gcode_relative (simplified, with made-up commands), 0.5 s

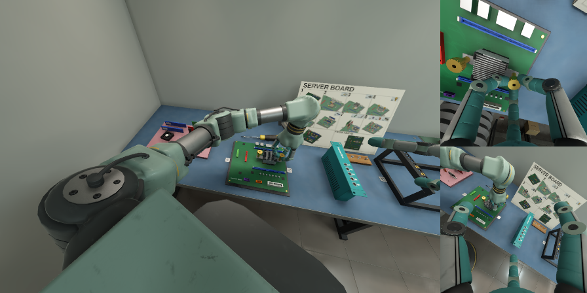R 456 -132 372, 60 54 -60, 60 -79 -11, 142, tips 0 -82 147, 71 41 147, -71 41 147. L 571 79 65, -1 0 -100, 98 -22 0, 14, tips 0 16 146, 11 -10 146, -13 -7 145. Base. Head 38 48. Camera 88 47 575, 52 41 -75, 61 -79 0

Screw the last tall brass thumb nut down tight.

T2 G91 G1 X0.4 Y0.4 Z0.9 A0.0 B0.1 C-8.6 S0.4
T2 M100 (index) 0.8 1.8 0.1
T2 M100 (middle) 0.0 -1.0 0.8
